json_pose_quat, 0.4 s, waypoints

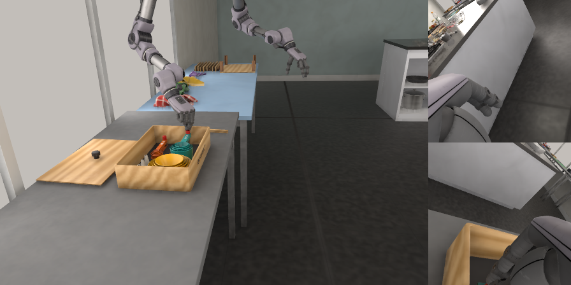R 330 -349 99, 1 0 -100, 98 17 1, 0, tips 15 43 123, 21 51 126, 5 47 123, -11 40 61, -27 38 56. L 332 400 210, 0 0 -100, -100 0 0, 96, tips 15 10 123, 26 -104 125, 5 -104 125, -11 -40 66, -27 -38 59. Base. Camera 1408 -1127 573, -70 60 -38, 66 75 -4
{"right": {"position": [0.330, -0.349, 0.099], "rotation": [0.004, 0.643, 0.766, 0.003], "gripper": 0.000, "thumb": [0.015, 0.043, 0.123], "index": [0.021, 0.051, 0.126], "middle": [0.005, 0.047, 0.123], "ring": [-0.011, 0.040, 0.061], "little": [-0.027, 0.038, 0.056]}, "left": {"position": [0.332, 0.400, 0.210], "rotation": [0.002, 0.708, -0.706, 0.001], "gripper": 0.096, "thumb": [0.015, 0.010, 0.123], "index": [0.026, -0.104, 0.125], "middle": [0.005, -0.104, 0.125], "ring": [-0.011, -0.040, 0.066], "little": [-0.027, -0.038, 0.059]}, "base": [0.000, 0.000, 0.000]}

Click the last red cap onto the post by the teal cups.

{"right": {"position": [0.320, -0.349, 0.081], "rotation": [-0.001, 0.643, 0.766, -0.001], "gripper": 0.001, "thumb": [0.016, 0.047, 0.121], "index": [0.021, 0.046, 0.124], "middle": [0.005, 0.046, 0.123], "ring": [-0.011, 0.040, 0.062], "little": [-0.027, 0.038, 0.057]}, "left": {"position": [0.331, 0.400, 0.210], "rotation": [0.003, 0.708, -0.706, 0.000], "thumb": [0.015, 0.011, 0.123], "index": [0.025, -0.104, 0.125], "middle": [0.005, -0.103, 0.125]}}
